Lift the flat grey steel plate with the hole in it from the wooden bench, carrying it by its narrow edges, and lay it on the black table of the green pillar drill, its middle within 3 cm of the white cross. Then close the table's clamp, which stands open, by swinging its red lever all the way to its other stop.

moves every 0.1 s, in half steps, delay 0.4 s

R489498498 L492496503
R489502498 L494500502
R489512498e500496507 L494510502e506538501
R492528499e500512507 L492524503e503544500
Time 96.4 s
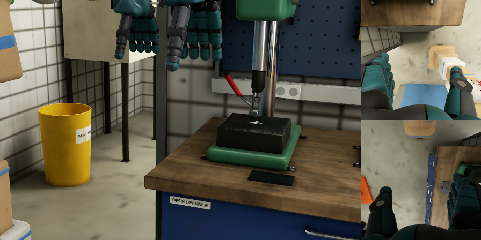C515 R504536516500600500534500594157t500404681i543593684m514593684r486593684l457593684e424495506 L461548634499600500466499406156t500597680i543407683m514407683r486407683l457407683e411485699

R490540497e500524507 L492538503e504560499
R490546497e501532504 L494546502e506572501
R489554498e501538504 L494550502e506578501
R490550500e500534507 L494546502e506570501
R490542500e502528506 L492540503e506564501
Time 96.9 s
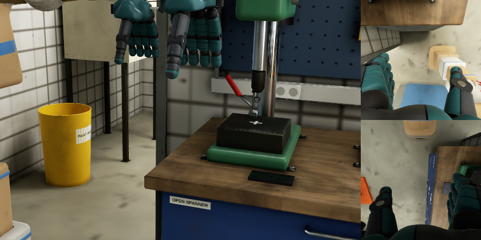C515 R504542516500600500534500594157t500404681i543593684m514593684r486593684l457593684e424499506 L461553634498600500466500406156t500597680i543407683m514407683r486407683l457407683e410489699

R492534499e502520506 L492532503e504556499
R490534497e502520506 L492532503e504552499
R490536497e502524506 L494536502e504554499
R492540499e502526506 L495538504e503554500
R492534499e502522506 L495532504e502544499
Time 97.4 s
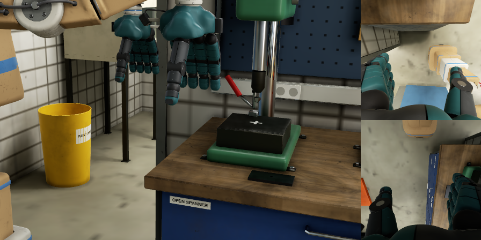C515 R504555516500600500534500594157t500404681i543593684m514593684r486593684l457593684e424513506 L461567634498600500466499406156t500597680i543407683m514407683r486407683l457407683e411503699

R490522500e502514506 L492520503e499528498
L492506503e500518500
R490498497
hold
hold
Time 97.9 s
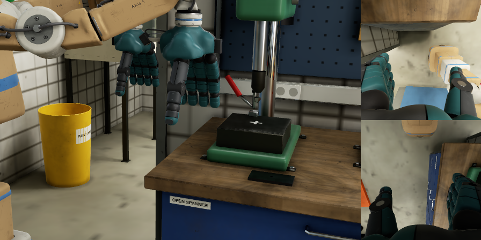C515 R504566516500600500534500594157t500404681i543593684m514593684r486593684l457593684e424525506 L461578634498600500466499406156t500597680i543407683m514407683r486407683l457407683e410511699

hold
R492514486502502499500 L503500500489490506500t500498500i500502500m500502500r500502500l500502500
R492530469503506500500 L512502496480480510500t500492500i500508500m500508500r500508500l500508500
R493546450502510503500 L516504498477476512500t500488500i500512500m500512500r500512500l500512500
R492550439502510503500 L518504497475476514500t500489500i500512500m500512500r500512500l500512500
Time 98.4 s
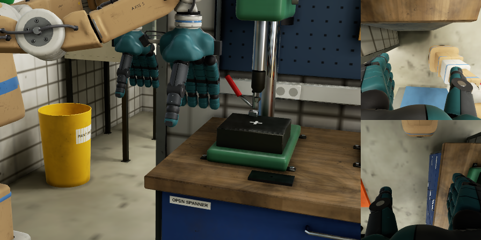C515 R504566516500600500534500594157t500404681i543593684m514593684r486593684l457593684e424526506 L461578634498600500466499406156t500597680i543407683m514407683r486407683l457407683e410511698

R486552431502512503500 L516502498475478514500t500490500i500511500m500511500r500511500l500511500
R485550429502512503500 L516502498475478514500t500490499i500511500m500511500r500511500l500511500
R480550430501512502500 L517502500475476514500t500490500i500511500m500511500r500511500l500511500
R476550431501514502500 L517502500475476514500t500490500i500511500m500511500r500511500l500511500
R475550429501514502500 L517502500476476511500t500490500i500511500m500511500r500511500l500511500
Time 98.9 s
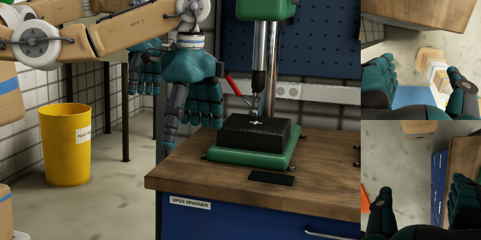C515 R504577504498600502540499591157t500404681i543593684m514593684r486593684l457593684e424531500 L466580632489597479485478404140t500586681i543419684m514419684r486419684l457419684e410514699

R474548432501512504500 L518502501474478509500t500490500i500511500m500511500r500511500l500511500
R473546438501510504500 L518502501476478511500t500490500i500511500m500511500r500511500l500511500
R473538448500510503500 L518500501476476511500t500490500i500511500m500511500r500511500l500511500
R477530460498508501500 L518500501473476510500t500490500i500511500m500511500r500511500l500511500
R480520470498506501500 L517502502473476510500t500490500i500511500m500511500r500511500l500511500
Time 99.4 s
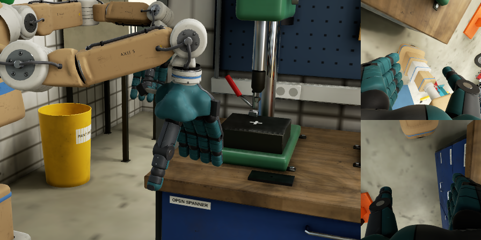C515 R500592484496600504552499586157t500404681i543593684m514593684r486593684l457593684e421540489 L473581631485587453511455412112t500573681i543435684m514435684r486435684l457435684e409522700

R484508485 L516502501474476509500t500490500i500512500m500512500r500512500l500512500
L516500501474476509500t500490500i500512500m500512500r500512500l500512500
L516498498474478509500t500490500i500505500m500505500r500505500l500505500
L514500499474478509500t500489500i500506500m500506500r500506500l500506500
L512500496474476509500t500489500
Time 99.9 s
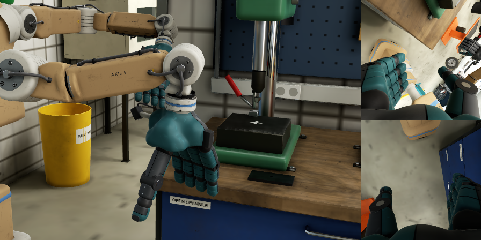C515 R496602472493600505558500581157t500404681i543593684m514593684r486593684l457593684e419544482 L481582631489571430536437431084t500560681i543451684m514451684r486451684l457451684e408530701

L511498494474476509500t500489500
L508496494473476510500t500495499i500504499m500504499r500504499l500504499
L505496494473476510500i500501499m500501499r500501499l500501499
L504496492474476512500t500497499i500502499m500502499r500502499l500502499
L504496489476476511500t500492499i500503500m500503500r500503500l500503500
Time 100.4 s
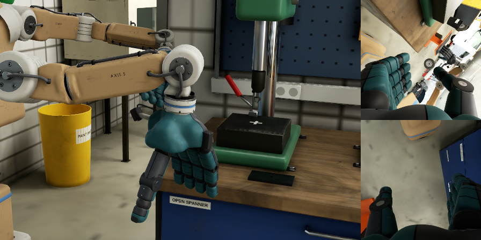C515 R496602472493600504558500581157t500404681i543593684m514593684r486593684l457593684e418545482 L487583630501550414555428459061t500547681i543461684m514461684r486461684l457461684e404537702

L503496488476476511500t500498500i500499500m500499500r500499500l500499500
L503496488474478512500t500497499i500501500m500501500r500501500l500501500
L505496486474476512500t500501500i500498500m500498500r500498500l500498500
L505496486477474512500
L505496486478476514500
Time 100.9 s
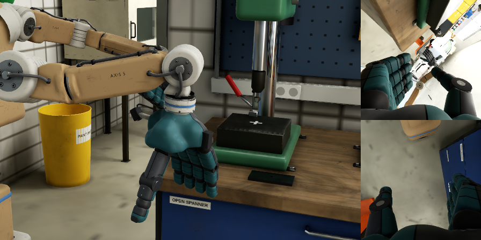C515 R496602472493600504558500581157t500404681i543593684m514593684r486593684l457593684e418545482 L490583627518528406569428492051t500541680i543464683m514464683r486464683l457464683e399542703

L505496486478476514500
L506498485478474514500
L508500484481472514500
L510502483481472514500
L512502483481472514500
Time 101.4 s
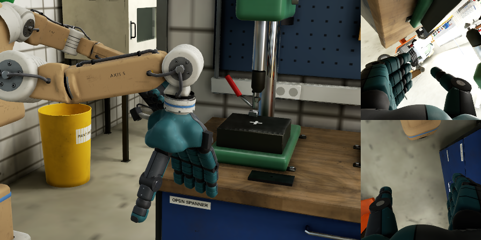C515 R496602472493600504558500581157t500404681i543593684m514593684r486593684l457593684e418544482 L493583624537510408576440524052t500540680i543463683m514463683r486463683l457463683e392549704

L516502481484472515500
L518502477486470515500
L521498474486470515500
L522496473488470514500
L522496473492474513500
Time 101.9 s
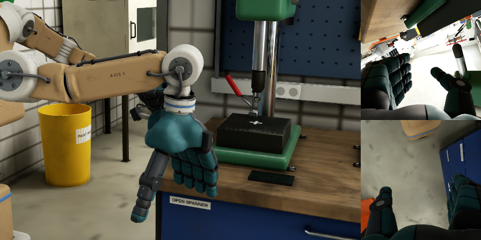C515 R496602472493600504558500581157t500404681i543593684m514593684r486593684l457593684e418544482 L498585620560500420573459555052t500540680i543463683m514463683r486463683l457463683e385558702

L516492481494482509500
L505488496498490504500
hold
hold
hold
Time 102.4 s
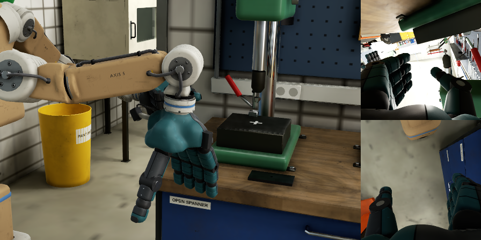C515 R496602472493600504558500581157t500404681i543593684m514593684r486593684l457593684e418544482 L506587612579502438560475576052t500540680i543463683m514463683r486463683l457463683e382574695

hold
L507482500494488499500
L524472492490476500500
L530468487490470503500
L534470485488468507500
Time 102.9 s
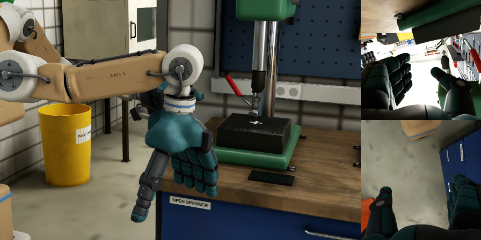C515 R496602472493600504558500581157t500404681i543593684m514593684r486593684l457593684e418545482 L507586612580503441558476578052t500540680i543463683m514463683r486463683l457463683e382577693

L536470481487470510500
L536472478487470512500
L536476471485472516500
L537480463484474519500
L537484453483476520500
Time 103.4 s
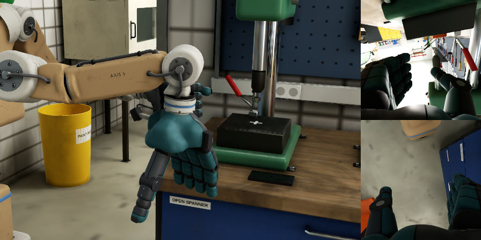C515 R496602472493600504558500581157t500404681i543593684m514593684r486593684l457593684e418544482 L516580609592501461538486591052t500540680i543463683m514463683r486463683l457463683e386589682

L538488447484480522500
L539494439484484525500
L541502432482486526500
R491496502 L544508425482488526500
L547514420483490528500
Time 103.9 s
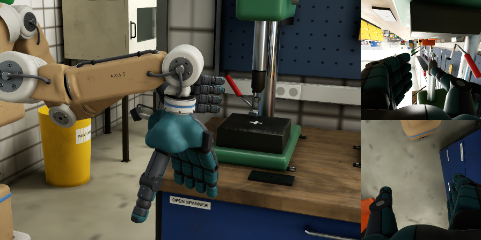C515 R496602472493600504558500581157t500404681i543593684m514593684r486593684l457593684e418545482 L527576600598514484515504599052t500540680i543463683m514463683r486463683l457463683e400604654

L551520422485490526500
L555526424485488524500
L556534428487488522500
L557538433488488521500
L556544441490486520500
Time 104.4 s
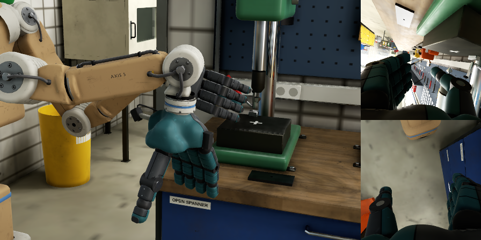C515 R497602472493600504558500581157t500404681i543593684m514593684r486593684l457593684e418545482 L541580580593536492500522598052t500540680i543463683m514463683r486463683l457463683e419603623

L556550448489484518500
L550550460490482517500
L540546470492484513500
L527538482494488509500
L515528494496490505500
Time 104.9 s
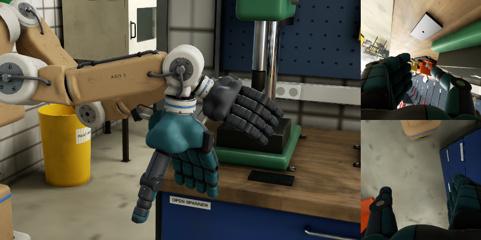C515 R497602472493600504558500581157t500404681i543593684m514593684r486593684l457593684e418545482 L558592561584555499481531593052t500540680i543463683m514463683r486463683l457463683e435589602

L506512501
L499502506498500501500
hold
hold
L496514501
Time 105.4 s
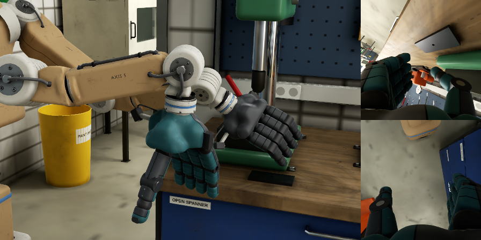C515 R497602472493600504558500581157t500404681i543593684m514593684r486593684l457593684e418546482 L567604554577564507465533588052t500540680i543463683m514463683r486463683l457463683e444574591

L493530500
L491538502500502500500
L491536502
L493532500499502498500
L493526500
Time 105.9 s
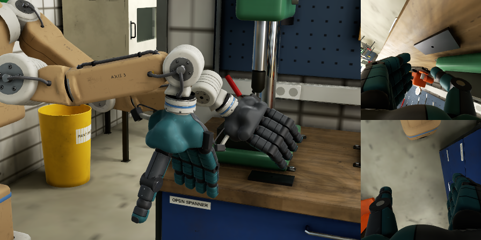C515 R497602472493600505558500581157t500404681i543593684m514593684r486593684l457593684e418545482 L567607554576564506465533588052t500540680i543463683m514463683r486463683l457463683e444574591

L493518500
L493512498
L490504487
L484502475
L479502461
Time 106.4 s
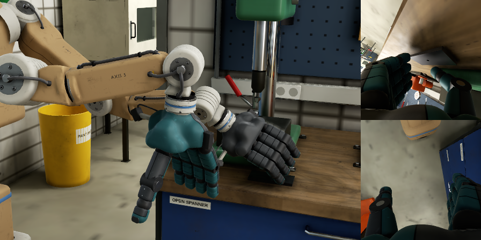C515 R497602472493600504558500581157t500404681i543593684m514593684r486593684l457593684e418545482 L567617554577564505466534588052t500540680i543463683m514463683r486463683l457463683e442577591

L475502454
L476502451
L476502451
L474502452t500499501
R490496503 L474502455
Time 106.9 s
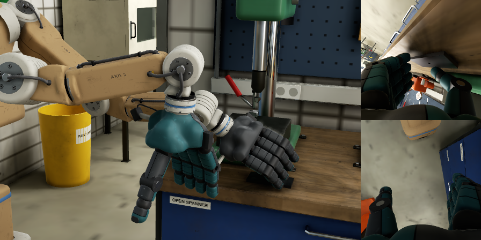C515 R496602472493600504558500581157t500404681i543593684m514593684r486593684l457593684e418545482 L564617548577563506467533588052t500541680i543463683m514463683r486463683l457463683e441576588

L478502464
L481502474
L486496488498502501500
L488492497498506501500
L491492504500512500500
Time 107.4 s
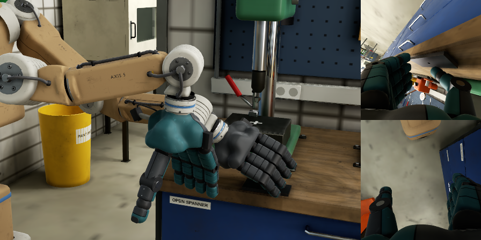C515 R496602472493600504558500581157t500404681i543593684m514593684r486593684l457593684e418545482 L560617536577563506467533588052t500540680i543463683m514463683r486463683l457463683e440573580

L490492507500518500500
L490494507502522499500
L492498509502520499500
L493504508502514499500t500500499
L495506504502508499500
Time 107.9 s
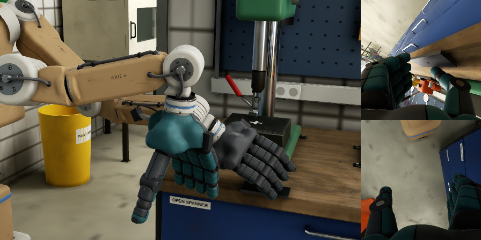C515 R496602472493600505558500581157t500404681i543593684m514593684r486593684l457593684e418545482 L558617533577564501472532591052t500540681i543463683m514463683r486463683l457463683e438575579

L496502501500504500500
L496502501t500501500
hold
hold
Lt500496500i500504500m500504500r500504500l500504500
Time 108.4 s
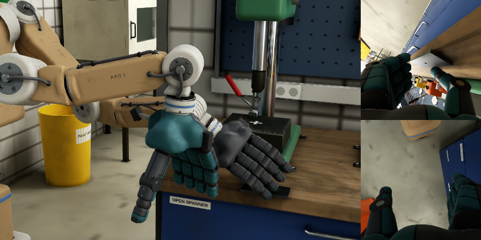C515 R496602472493600505558500581157t500404681i543593684m514593684r486593684l457593684e418545482 L557618534577563491486531594051t500540680i543463683m514463683r486463683l457463683e436581585

hold
Li500504500m500504500r500504500l500504500
Lt500496500i500504500m500504500r500504500l500504500
L496500501t500496500i500504500m500504500r500504500l500504500
Lt500496500i500504500m500504500r500504500l500504500
Lt500499500i500504500m500504500r500504500l500504500
Lt500501500i500504500m500504500r500504500l500504500
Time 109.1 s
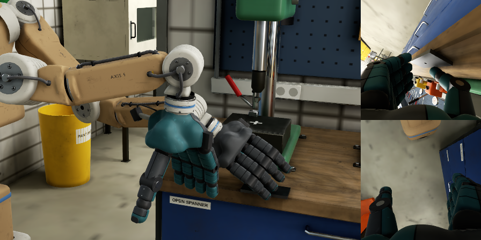C515 R496602472493600505558500581157t500404681i543593684m514593684r486593684l457593684e418545482 L557618534577563491486531594045t500537680i543467683m514467683r486467683l457467683e436581585

Li500504500m500504500r500504500l500504500
Li500504500m500504500r500504500l500504500
Li500504500m500504500r500504500l500504500
Li500504500m500504500r500504500l500504500
Li500504500m500504500r500504500l500504500
Li500504500m500504500r500504500l500504500
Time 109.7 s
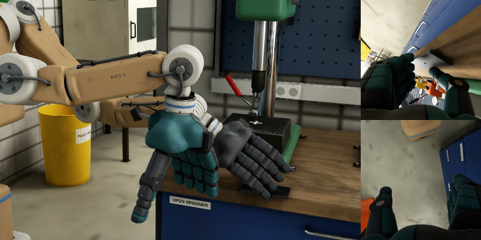C515 R496602472493600505558500581157t500404681i543593684m514593684r486593684l457593684e418545482 L557618534577563491486531594036t500535680i543473683m514473683r486473683l457473683e436581585

Li500504500m500504500r500504500l500504500
Li500499500m500504500r500504500l500504500
Lm500504500r500504500l500504500
Lm500504500r500504500l500504500
Li500497500
Lm500505500r500505500l500505500
hold
Lm500505500r500505500l500505500
Lt500500501m500506500r500506500l500506500
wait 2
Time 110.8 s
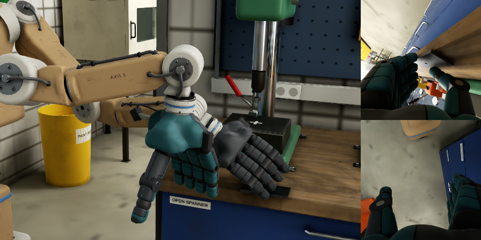C515 R496602472493600505558500581157t500404681i543593684m514593684r486593684l457593684e418545482 L557618533577563490486531594030t500537680i543482684m514482684r486482684l457482684e436581585

Lm500506499r500506499l500506499
Lt500499499m500507499r500507499l500507499
hold
hold
Lt500499500
Lt500499500
Li500501500m500501500r500501500l500501500
Lt500491498i500504498m500504498r500504498l500504498
Lt500483495i500507497m500508497r500508497l500508497
Lt500478493i500510496m500510496r500510496l500510496
hold
Lt500479494
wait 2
L495488504
L496472505500500500500
L494446519500504500500
R488494504 L490428537500506500500
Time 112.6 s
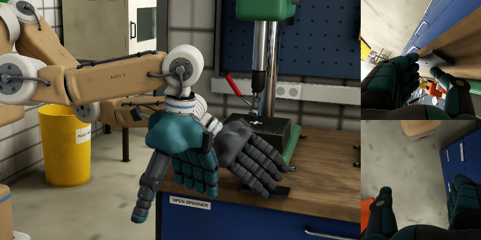C515 R496602472493600505558500581157t500404681i543593684m514593684r486593684l457593684e418545482 L557618534577563491486531594028t500538680i543484683m514484683r486484683l457484683e436581585

L489426558500504500500
L488432571501504502500
L487440577
L490444580501502502500
L490446580
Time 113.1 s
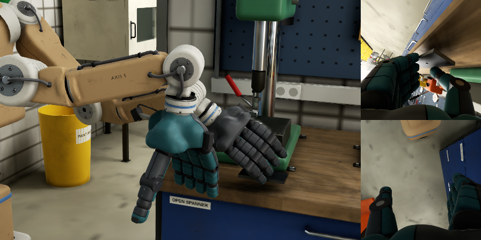C515 R496602472493600505558500581157t500404681i543593684m514593684r486593684l457593684e418546482 L556607539576564488488531594028t500539680i543485683m514485683r486485683l457485683e436583589

L489448583502502499500
L489450583500502500500
L489454583501502502500
L490460580501504502500
L489472576502506503500
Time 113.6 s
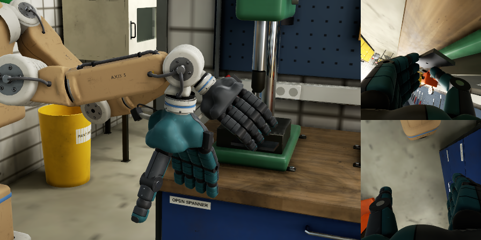C515 R496602472493600505558500581157t500404681i543593684m514593684r486593684l457593684e418546482 L553593560575565486491531595028t500539680i543485683m514485683r486485683l457485683e438587605

L491484562
L493494545501504502500i500507497
L495498524
hold
hold
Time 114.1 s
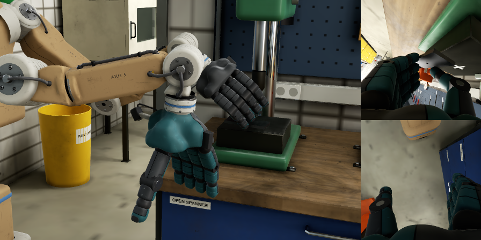C515 R496602472493600504558500581157t500404681i543593684m514593684r486593684l457593684e418546482 L550585582573566483495529595028t500539680i543485683m514485683r486485683l457485683e441585627

hold
R488496501
L496492501
L493490500
hold
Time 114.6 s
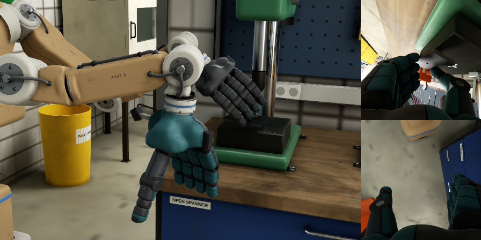C515 R496602472493600504558500581157t500404681i543593684m514593684r486593684l457593684e418546482 L550586586572567482496529596028t500539680i543485683m514485683r486485683l457485683e440584633

L496492498
hold
hold
L503498518
L509502536501500502500
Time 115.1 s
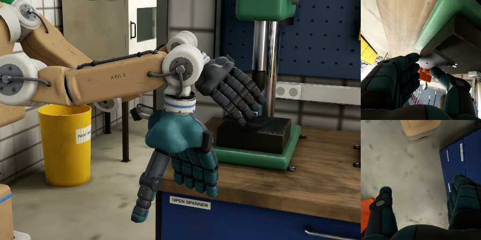C515 R496602472493600504558500581157t500404681i543593684m514593684r486593684l457593684e418546482 L549585586572567483496529596028t500539680i543485683m514485683r486485683l457485683e440584634

L513504548502500503500
L515504551
L517502550501500502500
L517500547502500503500
L519496538
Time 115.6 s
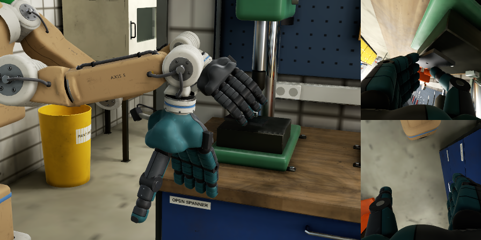C515 R496602472493600504558500581157t500404681i543593684m514593684r486593684l457593684e418546482 L551586591572567483496529596028t500539680i543485683m514485683r486485683l457485683e440583637

L515496531501500502500
L511502524502500503500
L506506518
L502508509
R488496501 L497506502502500499500
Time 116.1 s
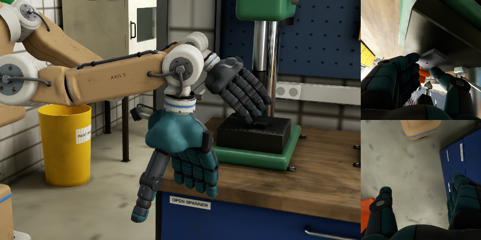C515 R496602472493600504558500581157t500404681i543593684m514593684r486593684l457593684e418546482 L557589604570569483496528596028t500539680i543485683m514485683r486485683l457485683e442577645

L494502499
hold
hold
hold
L496494498500500500500t500478493i500506498
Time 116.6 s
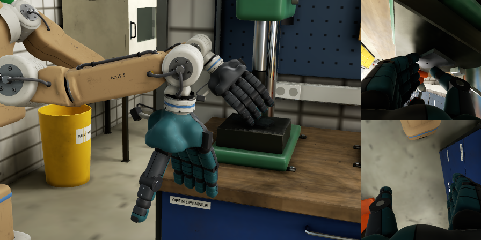C515 R496601472493600504558500581157t500404681i543593684m514593684r486593684l457593684e418546482 L559591607570570484496527596028t500539680i543485683m514485683r486485683l457485683e442576647

hold
hold
hold
hold
L494494499500500500500
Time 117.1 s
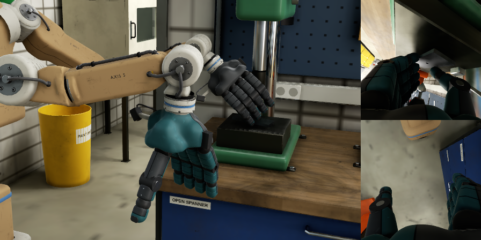C515 R496602472493600504558500581157t500404681i543593684m514593684r486593684l457593684e418546482 L559591607569570483496527596028t500539680i543485683m514485683r486485683l457485683e442576647

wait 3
L497496500t500483495i500504499m500506498r500506498l500506498
L497498500t500494498i500501499m500502499r500502499l500502499
L498500501503500500500t500501500i500499500m500499500r500499500l500499500
L498502501t500501500i500498500m500498500r500498500l500498500
Lt500502500i500498500m500498500r500498500l500498500
Lt500503500i500497500m500497500r500497500l500497500
Lt500506500i500491500m500492500r500492500l500492500
Lt500511500i500485500m500481501r500481501l500481501
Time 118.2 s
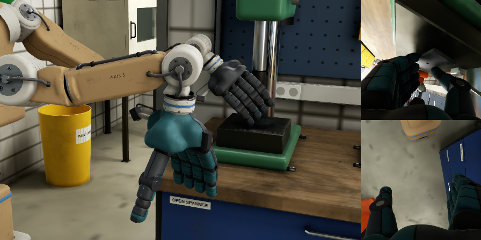C515 R496602472493600504558500581157t500404681i543593684m514593684r486593684l457593684e418546482 L559591607569570483496527596029t500540680i543485683m514485683r486485683l457485683e442576647

Lt500512500i500474500m500482501r500482501l500482501
Lt500508500i500476499m500483500r500483500l500483500
L494494499t500503500i500484499m500489500r500489500l500489500
Lt500499500i500493500
Lt500497500i500498500
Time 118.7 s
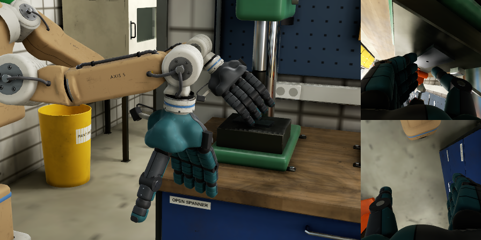C515 R496602472493600504558500581157t500404681i543593684m514593684r486593684l457593684e418546482 L560592607569571484496527596041t500544680i543477683m514477683r486477683l457477683e442576646

Lt500496500
L497494500t500495500
L497492500t500495500
L496490498
L490480497500498500500
L481472494500496500500
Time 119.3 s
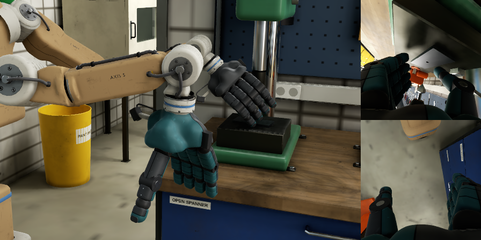C515 R496602472493600504558500581157t500404681i543593684m514593684r486593684l457593684e418546482 L559592607569570484496526596065t500549680i543459683m514459683r486459683l457459683e442576646

L455476483497492500500
L428486477496486501500
L414482489494480502500
L414474509492474503500
L427470537491470504500
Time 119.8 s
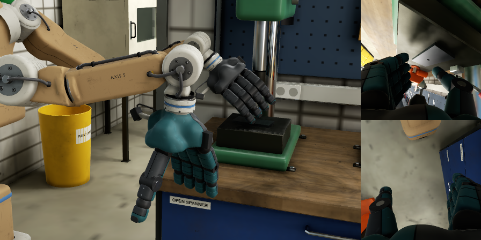C515 R496602472493600504558500581157t500404681i543593684m514593684r486593684l457593684e418546482 L558589607569570485494527596060t500545680i543459683m514459683r486459683l457459683e442576647

L443464560491468504500
L460460577491468504500
L472458583489468506500
L484454586489468506500
L496454585491470504500
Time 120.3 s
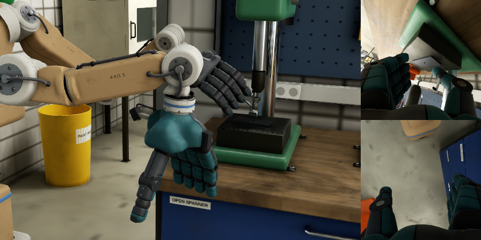C515 R496602472493600505558500581157t500404681i543593684m514593684r486593684l457593684e418546482 L537583608571571495474533591060t500545680i543459683m514459683r486459683l457459683e435582652

L509454583491470504500
L521456582491468504500
L536460578492468503500
L545468574492468503500
L547490573492470503500
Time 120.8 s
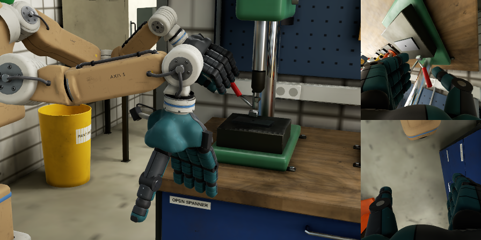C515 R496602472493600504558500581157t500404681i543593684m514593684r486593684l457593684e418546482 L531573630567573508448539576060t500545680i543459683m514459683r486459683l457459683e433567671

L540512570494472502500
L520538557496478501500
L499552543497486500500
L489550528499490498500
L488534517
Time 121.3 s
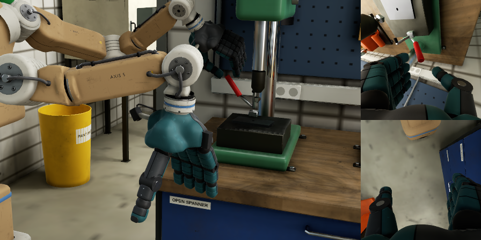C515 R496602472493600504558500581157t500404681i543593684m514593684r486593684l457593684e418546482 L542565652559578521426542553060t500545680i543459683m514459683r486459683l457459683e439555672

L492516506
L496502501
hold
hold
L484500489500498500500
